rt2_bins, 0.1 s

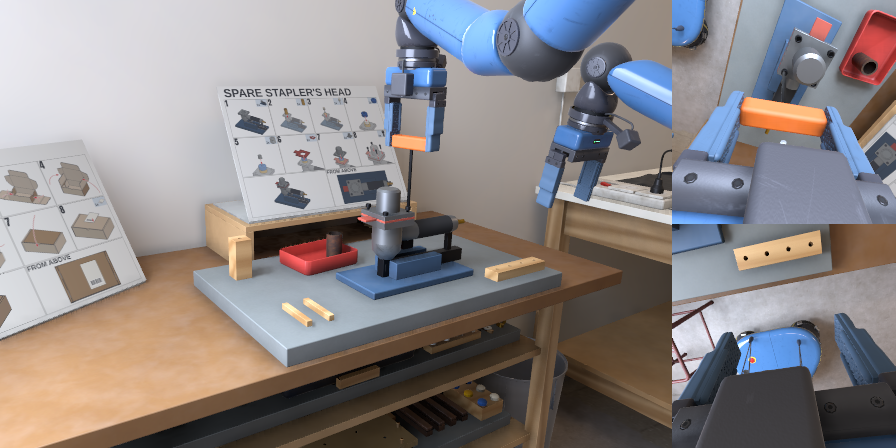R 490 -165 203, 20 -1 -98, -3 -100 0, 94. L 649 56 291, 0 0 -100, 98 19 0, 75. Base. Camera -100 740 419, 79 -56 -27, -57 -82 2

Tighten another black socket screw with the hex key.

0 128 128 128 128 128 128 0 128 128 128 128 128 128 76 128 128 128
